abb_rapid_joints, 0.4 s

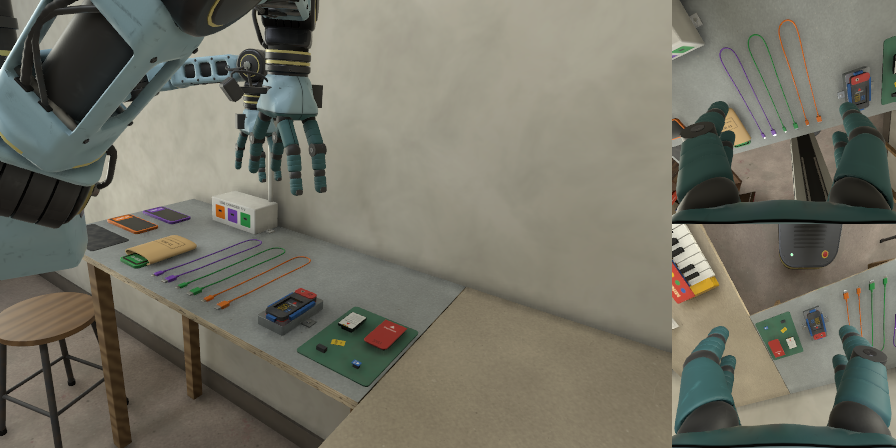R joints -26 133 53 117 -48 87 145, 373 -184 331, -1 0 -100, 0 100 0, 112, tips 19 -66 131, 19 66 131, -19 66 131, -19 -66 131. L joints 105 41 -92 94 -78 97 -36, 494 168 251, -1 0 -100, 0 -100 0, 112, tips 19 66 131, 19 -66 131, -19 -66 131, -19 66 131. Torso joints 704. Base. Camera 82 -716 474, 55 76 -34, 82 -57 6
T_ROB_R: MoveAbsJ [-25.8,133.4,52.8,116.8,-47.9,87.2,144.8], vmax, fine, tool0;
T_ROB_R: g_MoveTo 111.7;
T_ROB_R: Set_thumb [18.6,-65.8,131.2];
T_ROB_R: Set_index [18.6,65.7,131.2];
T_ROB_R: Set_middle [-18.6,65.7,131.2];
T_ROB_R: Set_ring [-18.6,-65.7,131.2];
T_ROB_L: MoveAbsJ [104.9,41.0,-91.5,94.1,-78.2,97.4,-36.3], vmax, fine, tool0;
T_ROB_L: g_MoveTo 111.7;
T_ROB_L: Set_thumb [18.6,66.1,131.0];
T_ROB_L: Set_index [18.6,-66.1,131.0];
T_ROB_L: Set_middle [-18.6,-66.1,131.0];
T_ROB_L: Set_ring [-18.6,66.1,131.0];
Set_torso [704.3];
Set_base [0.0,0.0,0.0];

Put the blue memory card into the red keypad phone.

T_ROB_R: MoveAbsJ [-24.7,132.5,53.0,118.1,-47.6,87.5,145.5], vmax, fine, tool0;
T_ROB_L: MoveAbsJ [105.2,41.8,-91.3,95.9,-78.0,97.5,-35.2], vmax, fine, tool0;
Set_base [27.8,-2.0,4.1];
